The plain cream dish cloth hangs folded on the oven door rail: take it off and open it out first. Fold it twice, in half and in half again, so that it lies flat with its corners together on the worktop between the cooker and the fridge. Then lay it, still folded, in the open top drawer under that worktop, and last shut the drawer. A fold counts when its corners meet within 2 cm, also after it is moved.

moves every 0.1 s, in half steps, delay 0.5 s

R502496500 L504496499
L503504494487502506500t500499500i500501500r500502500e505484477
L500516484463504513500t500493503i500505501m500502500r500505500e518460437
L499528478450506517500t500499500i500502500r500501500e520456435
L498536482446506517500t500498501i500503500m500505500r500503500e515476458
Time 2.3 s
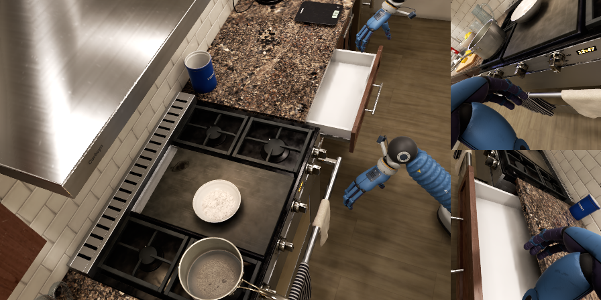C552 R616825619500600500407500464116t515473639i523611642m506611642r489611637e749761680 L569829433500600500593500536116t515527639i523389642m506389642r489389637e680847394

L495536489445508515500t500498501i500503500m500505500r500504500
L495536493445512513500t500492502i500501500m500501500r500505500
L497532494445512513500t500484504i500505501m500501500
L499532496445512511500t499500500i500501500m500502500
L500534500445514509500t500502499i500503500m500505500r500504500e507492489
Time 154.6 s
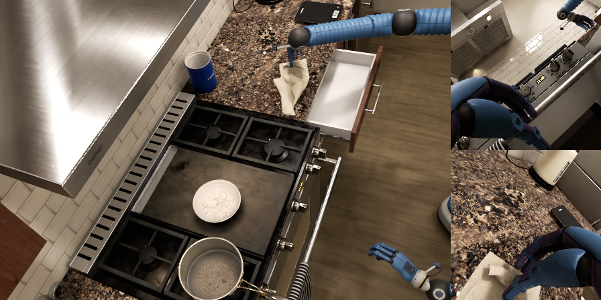C552 R523836621491600501507499600033t515518644i523566642m506566642r489565637e646806625 L580890403438556554543583463037t515484645i523433642m506433642r489432637e735840355

R501516490t500504500i500498499m500499499r500496500
R502520494500500500500t500499500i500499500m500499500r500499500
R502520496t500499500r500499500
R502512508t500506500i499496499m500497500r500497500
R501502522t500500499i500499500m500499500r500501500
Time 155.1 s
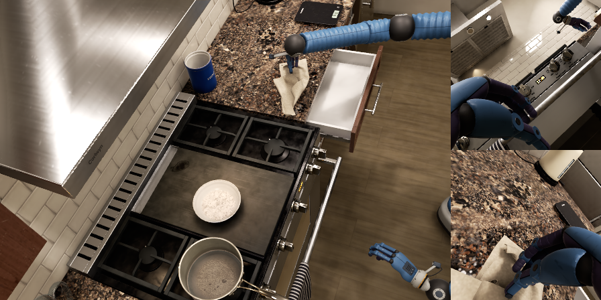C552 R522838610497600499507502600016t515527645i523557642m506558642r489556637e642805617 L580891403438556554543583463037t515484645i523433642m506433642r489432637e735840355

R500498532t500502500i500499500r500499500
R500496534t500508500i500496499m500497499r500497500
R500496536t501515499i499492497m500495498r500495500
R500496536t501511499i499494498m500496499
R500496534t501504499i500497500m500498500r500496500
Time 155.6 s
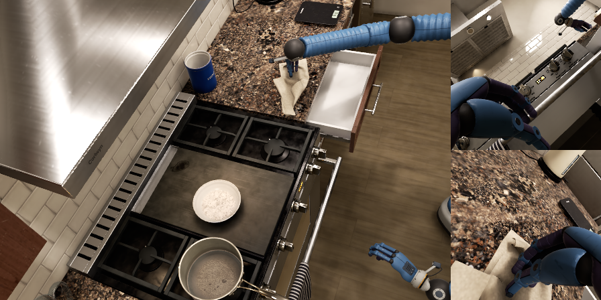C552 R521843610497600498507502600009t515530644i522553641m506555642r489553638e642807615 L580891403438556554543583463037t515484645i523433642m506433642r489432637e735840355

R500496532t500501500m500498501r500496500
R500494532t500501500i500498500r500496500
R500494532t500501500i500498500r500497500
R500496534t501500500
R500496534i500499500
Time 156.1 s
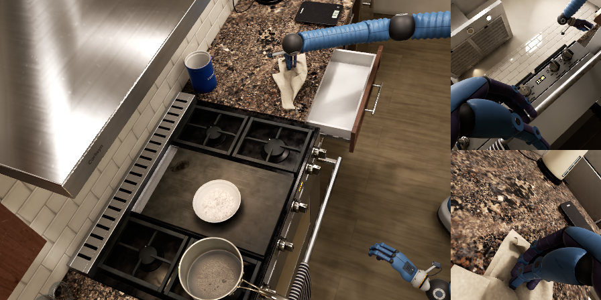C552 R520843619497600498507502600000t515538644i522549640m506550640r489549638e642806618 L580890403438556554543583463037t515484645i523433642m506433642r489432637e735840355

R500494534t501500500
R500492532
R503480528t500498500i500502501m500502501r500503500
R505464520t500499500m500501501r500505500
R508458506500500502500t500495500i500505500m500505500r500509500e496482502
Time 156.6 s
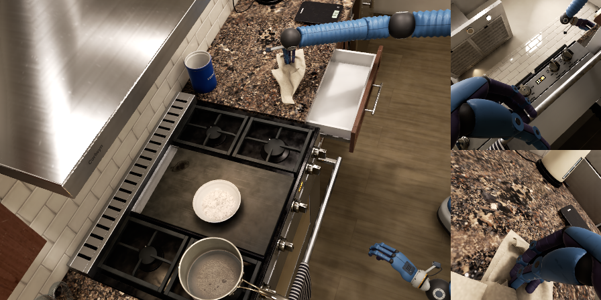C552 R519843628497600498507502600000t515536644i523548641m506549641r489544638e643804620 L580890403438556554543583463037t515484645i523433642m506433642r489432637e735840355

R509462490500500504500t500498500i500502500m500501500r500505500e500488504
R511468475502500506500t500496500i500504500m500504500r500506500
R512472467502500506500t500498500i500501500m500501500r500502500
R514474463502500508500t500494500i500504500m500504500r500505500
R514476463500500508500t500492500i500507500m500507500r500507500
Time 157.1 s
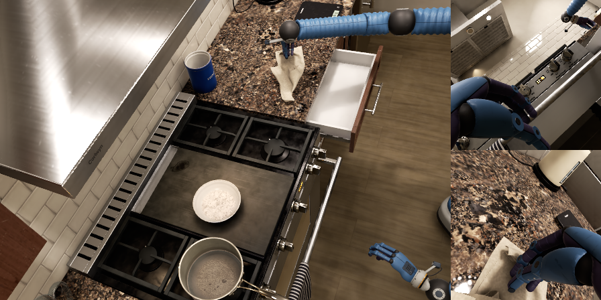C552 R519840636497600498507502600000t515534644i523549642m506550642r489547638e643801621 L580891403438556554543583463037t515484645i523433642m506433642r489432637e735840355

R511482475t500489500i500510500m500510500r500510500
Rt499488500i500511500m500511500r500510500
Rt499489500i500509500m500509500r500509500
hold
hold
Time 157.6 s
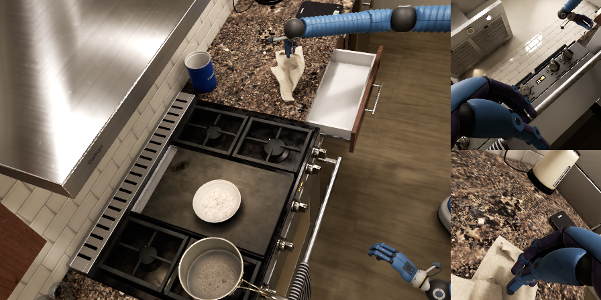C552 R521832630492600500507501600008t515530644i523554642m506554642r489555638e645801626 L580891403438556554543583463037t515484645i523433642m506433642r489432637e735840355

hold
hold
R502494500
hold
hold
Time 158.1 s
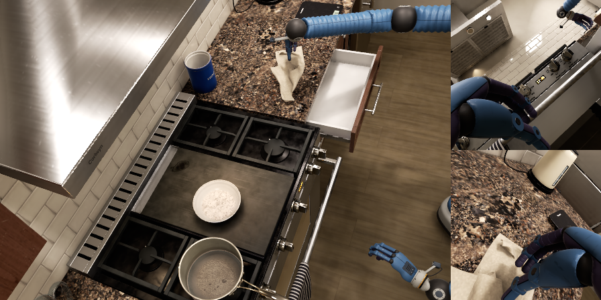C552 R522831627490600499507501600039t514514644i523569642m506569642r489570638e646802626 L580891403438556554543583463037t515484645i523433642m506433642r489432637e735840355

hold
R490504533502500498500t501496500i500503500m500503500r500503500
R475514567504500494500t501498500i500502500m500502500r500502500
R472520580504500494500t500495499i500505500m500504500r500504500
R474522571502500496500t500495499i500505500m500505500r500505500
R484522549502500498500
R495520522
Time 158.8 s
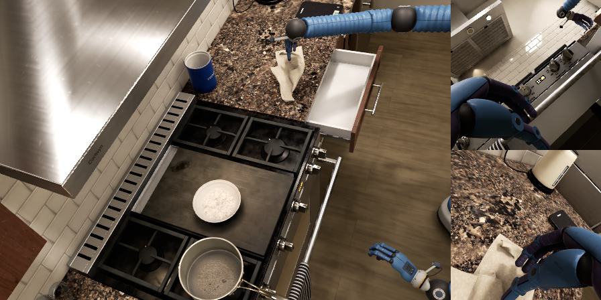C552 R521831628490600499507501600040t514514644i523569642m506569642r489570638e646802626 L580890403438556554543583463037t515484645i523433642m506433642r489432637e735840355

R502522508
R504522502
R504512498
R504500498
hold
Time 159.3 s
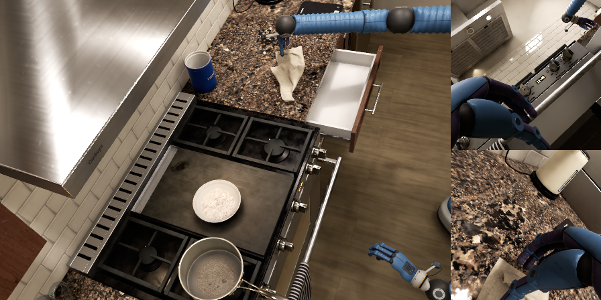C552 R514838645495600501507500600052t515508644i523576642m506576642r489577638e640797619 L580891403438556554543583463037t515484645i523433642m506433642r489432637e735840355

Rt500502500i500498500m500498500r500498500
Ri500499500m500499500r500497500
Rt500510501i500495499m500497499
Rt499500500i500498500m500498500
Rt500501500r500498500
Ri500498501m500496501r500496500
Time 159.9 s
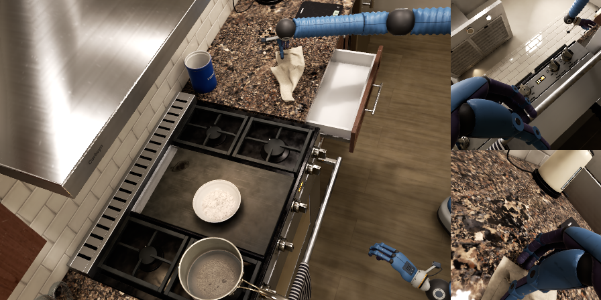C552 R514842646495600501507499600053t515508644i523576642m506576642r489577638e641799618 L580890403438556554543583463037t515484645i523433642m506433642r489432637e735840355

Rt500504501i500499500m499500500
Rt500512501i499494499m500498499
Rt500502500i500497500m500497500r500498500
Rt500500499i500496500m500496500r500497500
Rm500496500r500497500
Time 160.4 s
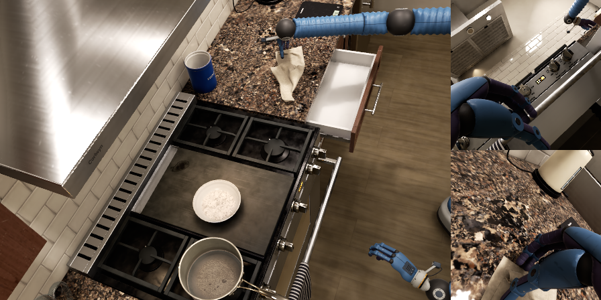C552 R514842646495600501507499600045t515512644i523573642m506573642r489573638e641799618 L580891403438556554543583463037t515484645i523433642m506433642r489432637e735840355

Rt500505501m500501500r500496500
Rt500501500m500499500r500499500
Rt500502500i500496500m500496500r500497500
hold
Ri501500500m500501500r500497500
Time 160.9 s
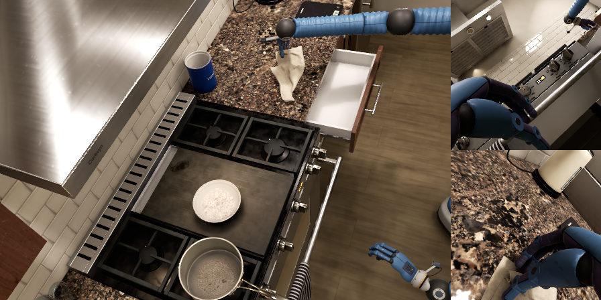C552 R514842646495600501507499600035t515517644i523567642m506568642r489568638e641799618 L580890403438556554543583463037t515484645i523433642m506433642r489432637e735840355

Rt500511500i500496498m500499499r500496500
Rt501519500i499492498m500496499
Rt501522499i498489497m500493498r500497500
Rt501520498i499489498m500492499r500496500
Rt501515498i499491498m500492499r500493500
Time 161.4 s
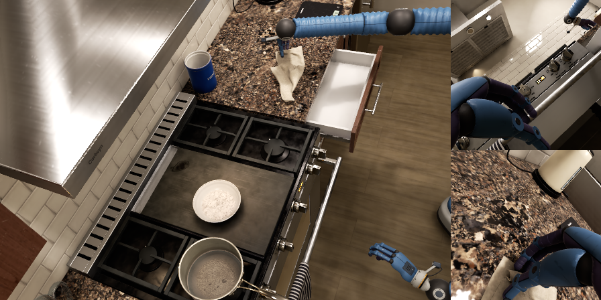C552 R514842646495600501507499600028t515520645i523563642m506564642r489564638e641799618 L580890403438556554543583463037t515484645i523433642m506433642r489432637e735840355

Rt501511498r500493500
Rt501512498i499490498m500493499r500495500
Rt501517496i499489496m500493498r500497500
Rt502519496i499488496m500493498r500498500
Rt502521497i498488496m500492498r500498500
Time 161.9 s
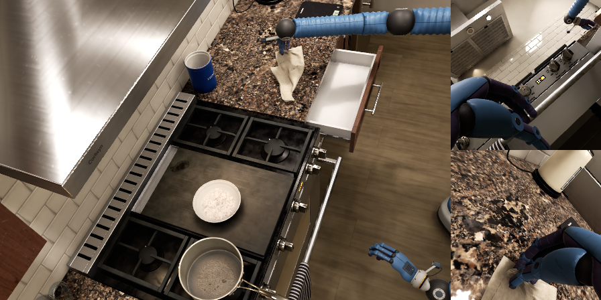C552 R514842646495600501507499600003t515539644i522555640m506559641r489558638e641799618 L580890403438556554543583463037t515484645i523433642m506433642r489432637e735840355

Rt502522497i498487496m499491498r500497500
Rt502522496
Ri498487495
hold
Rt502523496i497487495m500491497r500499500
Ri497486495
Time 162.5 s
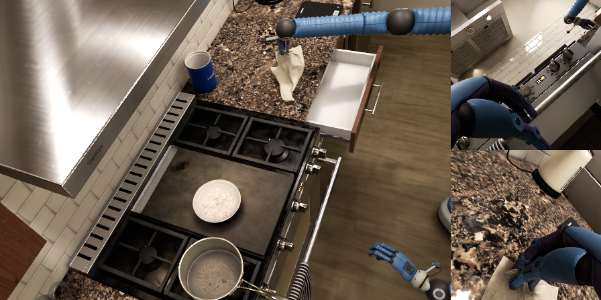C552 R514842646495600501507499600001t515538644i523553642m506555642r489550638e641799618 L580890403438556554543583463037t515484645i523433642m506433642r489432637e735840355

Rm500491496r500499500
Rt502524496r500499500
R504490498i497486494m500491496r500499500
R506464492500500508500
R507436484501500516500e514494529
R509422482501502520500
R507422480501502520500
R505424480501500520500
R505424482499500518500
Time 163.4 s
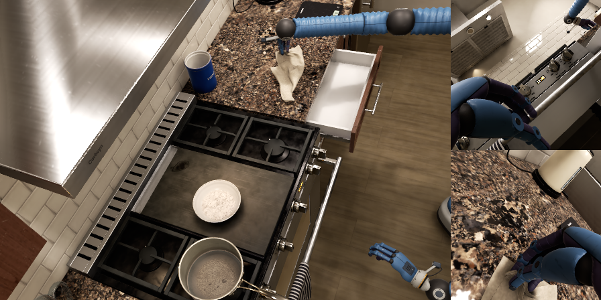C552 R514842646495600501507499600000t515538644i523552642m506553643r489547638e641799618 L580891403438556554543583463037t515484645i523433642m506433642r489432637e735840355

R505424480499500518500
R505422480501500520500e505490512
R507422482501502520500e505486512
R507428482501502518500
R503452488501500512500
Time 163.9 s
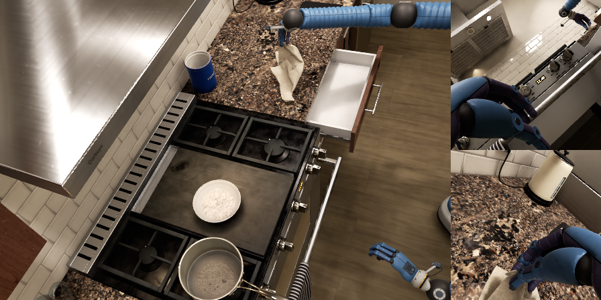C552 R514823641478597503508499600000t514538644i523552642m506554643r489547638e646798628 L580890403438556554543583463037t515484645i523433642m506433642r489432637e735840355

hold
hold
hold
hold
R506494498
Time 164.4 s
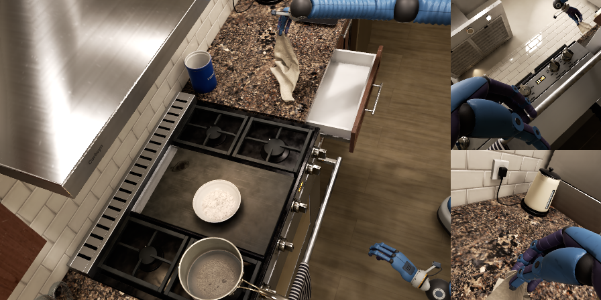C552 R514804636461592504509500600000t514538644i523552642m506554643r489547638e649795634 L580890403438556554543583463037t515484645i523433642m506433642r489432637e735840355

hold
hold
hold
R504488496500500502500 L502492500
R515454485501500514500 L506468504492500508500
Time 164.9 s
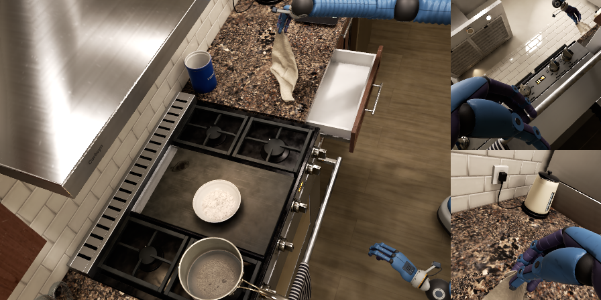C552 R514802636459591504509500600000t514538644i523552642m506554643r489547638e649794634 L580891403438556554543583463037t515484645i523433642m506433642r489432637e735840355

R529416471501498526500 L512442509487502515500
R536396466502498530500e520492529 L515428511483502517500
R536394464502500532500e515490523 L514428509483502519500
R532396462502500532500e513492517 L513430511485504519500
R530400462502498532500e509492514 L512434509485504517500
R532400462502498532500e507494510 L511430511483502517500
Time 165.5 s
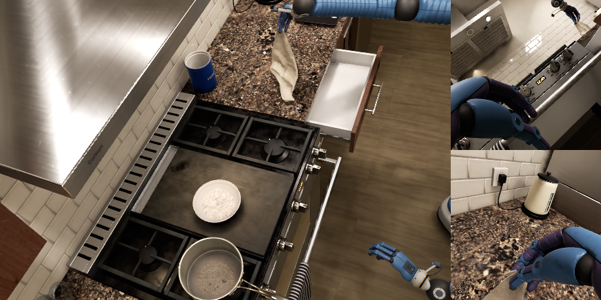C552 R514801635458591504509500600000t514538644i523552642m506554643r489547638e650795635 L580890403437556554542583463037t515484645i523433642m506433642r489432637e736839354

R534404460502498530500e504496506 L512430509483502519500
R536406454501498528500e498490500 L512428509485504519500
R535408448501498526500 L512432509485504519500
R537414440501496522500 L512430509483502519500
R537420434501494518500 L513430511483502517500e501468484
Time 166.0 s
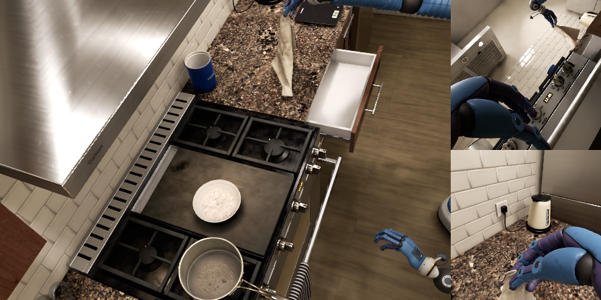C552 R521774626434575505508500600000t514538644i523552642m506554643r489547638e655792643 L582872405429553547528581449037t515484645i523433642m506433642r489432637e741834347

R539420432501494516500 L513430511483504517500
R538424428501496516500 L515432511485504519500
R540426426501496516500e474484469 L515434515485504519500
R540426426501494516500 L515434515483502517500
R540426426499494516500 L515434517483502517500
